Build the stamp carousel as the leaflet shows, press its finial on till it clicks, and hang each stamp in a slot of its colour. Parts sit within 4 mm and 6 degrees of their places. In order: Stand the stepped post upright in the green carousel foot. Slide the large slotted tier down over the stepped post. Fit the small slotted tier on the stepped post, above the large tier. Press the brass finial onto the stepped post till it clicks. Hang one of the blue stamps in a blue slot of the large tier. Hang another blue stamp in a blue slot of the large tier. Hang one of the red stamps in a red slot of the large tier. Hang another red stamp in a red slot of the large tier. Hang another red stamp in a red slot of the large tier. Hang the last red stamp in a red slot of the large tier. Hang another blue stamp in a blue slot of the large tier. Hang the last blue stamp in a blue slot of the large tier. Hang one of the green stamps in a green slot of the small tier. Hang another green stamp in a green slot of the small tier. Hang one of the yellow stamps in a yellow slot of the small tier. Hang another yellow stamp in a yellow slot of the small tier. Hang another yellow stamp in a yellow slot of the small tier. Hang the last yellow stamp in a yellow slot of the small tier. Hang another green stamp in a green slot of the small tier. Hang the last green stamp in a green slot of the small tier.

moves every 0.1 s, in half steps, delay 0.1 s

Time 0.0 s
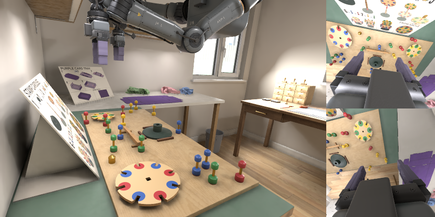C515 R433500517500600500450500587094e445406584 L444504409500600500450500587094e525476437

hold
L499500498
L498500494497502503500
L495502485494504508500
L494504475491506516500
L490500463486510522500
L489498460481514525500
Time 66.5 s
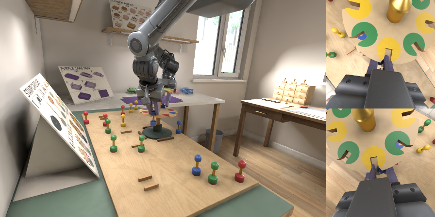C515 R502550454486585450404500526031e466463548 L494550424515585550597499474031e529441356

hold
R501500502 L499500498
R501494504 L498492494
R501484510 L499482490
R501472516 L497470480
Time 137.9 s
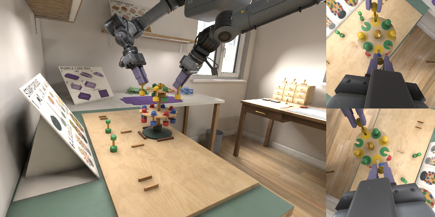C515 R480523443545585473449500414019e453453533 L515524434454585526550500586019e605443368

hold
hold
R500500500
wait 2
R508502497498500501508 L492502503500500500508
R516502497 L485504505497500499500
R522504495497500499500 L477504506
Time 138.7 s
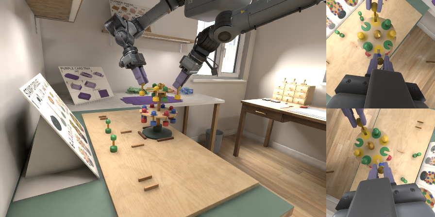C515 R481524443545585473449499414019e453454534 L514524435454585526550501586019e604445369

R523504492 L473504507498500501500
R525506494 L477504506
R523506494 L481506506
R516504497 L485504505
R506502498 L491502503
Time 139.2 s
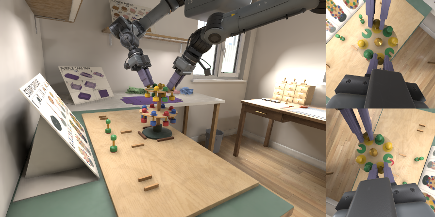C515 R487525441546584472449499414020e455456533 L508525437454585525550502586020e599450371

R502502499
R502500499
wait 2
R500500500500500500510 L500500500500500500510
R500500500500500500505 L500500500500500500505
hold
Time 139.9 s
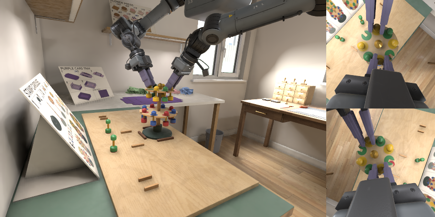C515 R488525441546584472449499414020e456456533 L508526437454585525550502586020e599450371

hold
hold
hold
R498500501
R496496501 L503492497
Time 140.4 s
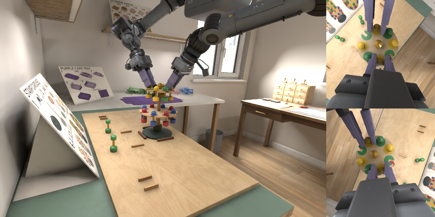C515 R488525441546584472449499414025e455456533 L508526437454585525550502586025e599450371

R495490504 L509484495
R489480506 L513472489500502500500
R484474509 L513464481
R475476508500504500500 L491472465500504500500
R468488506500512500500 L467488452500506500500
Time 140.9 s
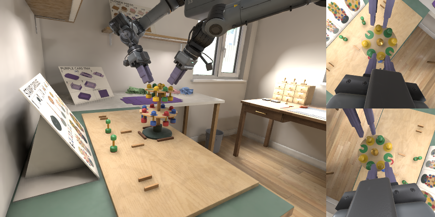C515 R485521443546584472449499414025e454455534 L510519433454585526551502586025e601445368

R456508502500524500500 L442502441500508500500
R452530495500532500500 L429512433502508499500
R445546493500538500500 L427518432502510499500
R442552490500542500500 L429524433500510500500
R440556491500544500500 L433538438500508500500
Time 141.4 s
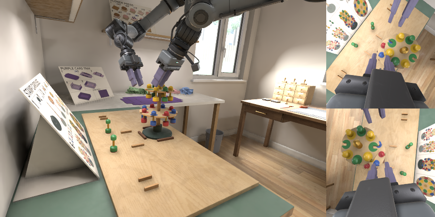C515 R470529442535584459425499434025e455457542 L491522414457585530559501581025e588445366

R440558491500546500500 L436552441500508500500e441516507
R440558491500546500500 L442562446500510500500
R440556491500546500500 L444568447500510500500
R439556493501546502500 L448572450500510500500
R441556492501544502500 L448572450500508500500
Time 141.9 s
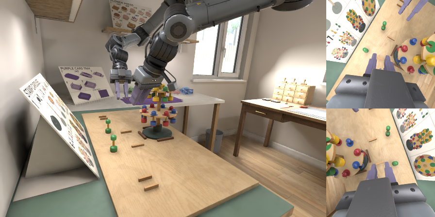C515 R453544439515585449404500472025e461463544 L475539399460585535566500575025e571451370

R447550492500540500500 L448570450500508500500
R454542494500534500500 L453566453499508498500
R467530496501524502500 L465548465
R480518496501516502500 L480530477498502501500
R493508498 L494516487
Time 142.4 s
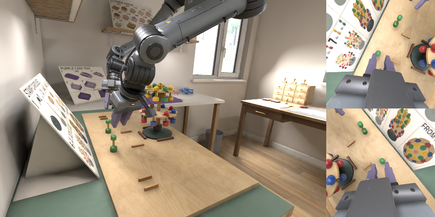C515 R442554438500585447400500499025e466467541 L463554389463585538571500570025e549454379

R497502499 L498504494
hold
R500500500
R502502499500500500509 L500502500499500498509
R501508496 L497508503
R500516487 L492516507
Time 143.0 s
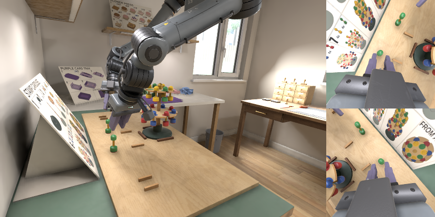C515 R442555438500585447400500500025e466467540 L463555389463585538571500570025e548454380

R500526481497500499500 L489528512
R501534477 L484538516
R501536478 L482538516
R501532478 L485532513
R501526483 L491526511
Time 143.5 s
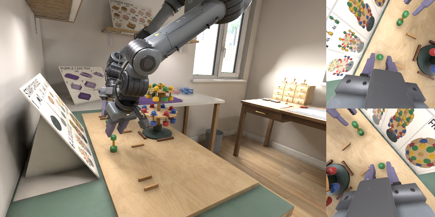C515 R442563432500584446400500500034e469467529 L459563392463585538571500570034e536456390

R499516490 L494518508
R499508496 L494508502
hold
L500500500
hold
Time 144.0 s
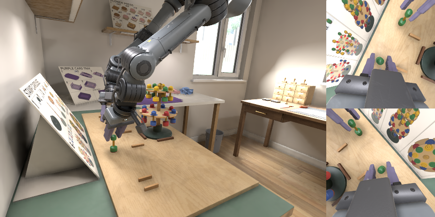C515 R442566430500584446400500500034e470467525 L458567394463585537571500570034e532456395

hold
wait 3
L499500503
hold
hold
hold
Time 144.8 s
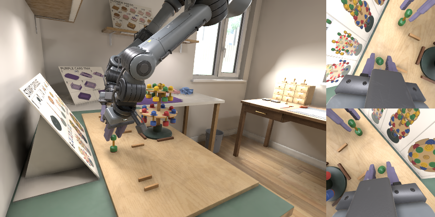C515 R442567430500584446400500500034e470467525 L458567394463585537571500570034e532456395

R500500500500500500466 L500500500500500500466
hold
hold
hold
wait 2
R500498500
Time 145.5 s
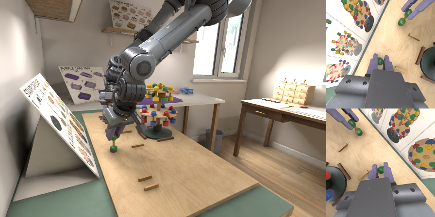C515 R442567430500584446400500500019e470467525 L458567394463585537571500570020e532456395

R500490500 L500496500
R503480501 L500490500
R511466507500502500500 L502482499
R521454518500506500500 L503474501500502500500
R539452535500508500500 L504466507500508500500
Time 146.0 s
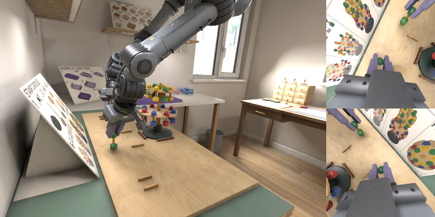C515 R445559432499585447400500502019e469468534 L458563394463585537571500570020e538456389

R558458548500510500500e509510592 L509460514500516500500
R569460555499512498500 L513458521502522499500
R570460557499512498500 L515458527502528499500
R570462559500512500500 L519458532500534500500
R572462558500514500500 L522458533500538500500
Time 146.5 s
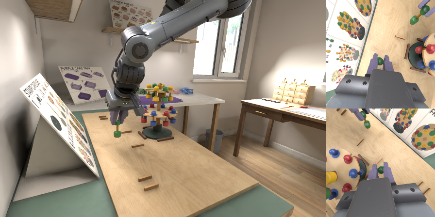C515 R462548447493585447401500513019e474470559 L462551400473585545585500552020e542452382

R574462558500514500500 L522458533502538499500
R572462558498512501500 L520458534502538499500
R570462559498512501500e523484568 L520460534500538500500
R572462558500514500500e521482563 L520460534500536500500
R572462558500514500500 L522460533500536500500
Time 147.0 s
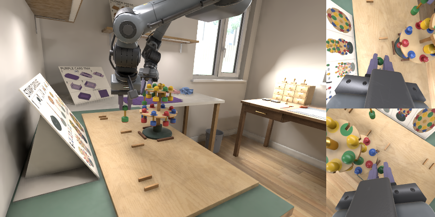C515 R482537463486585448403500526019e481467579 L467540409490585551598500519020e539446378

R571462556500514500500 L524462534502538499500
R569464549500512500500 L523466539501538497500
R566466533500512500500 L522468539500538500500e473472501
R556474498501514502500 L525472538500536500500e473468496
R552482460501514502500 L527474537499536498500e473468501
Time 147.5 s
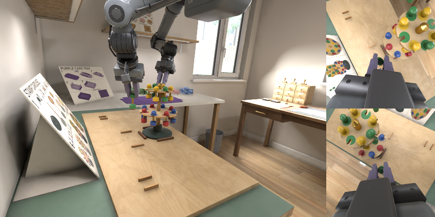C515 R499528474481585450407500536019e487465587 L473532419507585552599500486020e535441378

R546488430500514500500 L527474537500536500500e467468503
R541490415500514500500 L523474539500536500500e470466506
R537490410501512502500 L522476533500530500500e470468506
R534490417501512502500 L517482526500524500500
R526492439 L510488518500516500500
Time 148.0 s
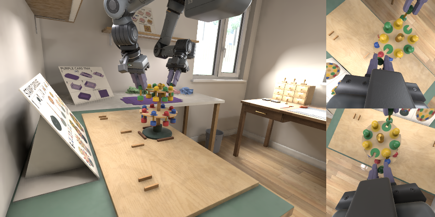C515 R512524452474584453412500548019e497481553 L480524429524585546589500454020e526430379

R517496463500506500500 L506494511502510499500e487490506
R505498484 L503496508e492488501
L501498502e496496499
hold
hold
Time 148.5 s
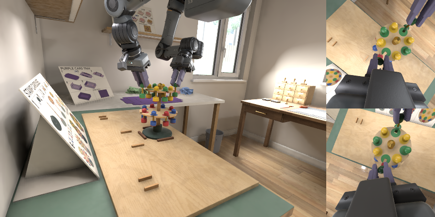C515 R514523447473584454414500550019e499482545 L481524431526585546587500450020e525429379

R495502497500500500508 L506502504498500501508
R487502494 L511502509
R480504490 L519504513498502501500
R477504487 L522504514
R477504489 L521506512
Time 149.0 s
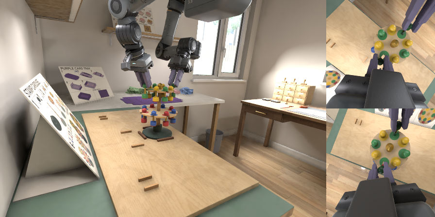C515 R510524445473585454414500550020e499482547 L485524433526586544586500449020e527430378

R482504489 L518504511
R487504494 L513504508
R492502496 L508504504
hold
L502500499
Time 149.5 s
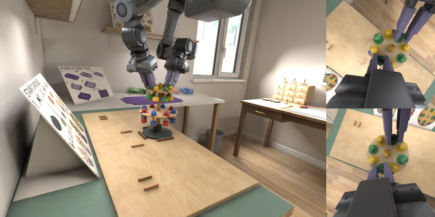C515 R507525443473584454414500550020e501482549 L488525435526586545586500450020e529431377

R500500500
hold
R500500500500500500510 L500500500500500500510
R500500500500500500505 L500500500500500500505
hold
hold
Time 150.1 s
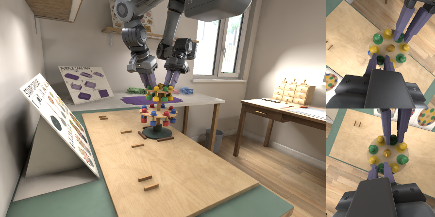C515 R507525443473584454414500550030e501482549 L488525435526586545586500450026e529431377

hold
hold
L499498498
R501492504 L497492497
R505482509 L495482491
R509470514e458492476 L491470484
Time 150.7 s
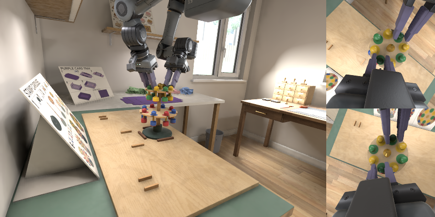C515 R508523444473584453414500550025e499482548 L488523434526586545586500450025e529430376

R514462516e435484452 L487462481e494468489
R515464512499500498500e406468428 L488466483e491466492
R508478512502500499500e391452420 L494478487e494474494
R497494511e428462448 L498490494
Re473486482
